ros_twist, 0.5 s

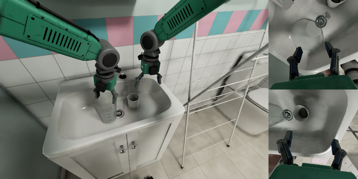R 519 -198 197, 0 0 -100, 0 -100 0, 107. L 488 16 187, 10 15 -98, -48 -86 -18, 69. Base. Head -15 41. Camera 125 -23 544, 72 -19 -67, -25 -97 0

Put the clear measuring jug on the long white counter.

right_twist: {linear: {x: 0.087, y: -0.021, z: -0.025}, angular: {x: 0.00, y: 0.00, z: 0.00}}
right_gripper: {position: 0.104}
left_twist: {linear: {x: -0.024, y: -0.089, z: -0.032}, angular: {x: 0.10, y: -0.04, z: -0.29}}
left_gripper: {position: 0.055}
cmd_vel: {linear: {x: 0.000, y: -0.001}, angular: {z: 0.000}}
head: {pan: 0.00, tilt: 0.00}
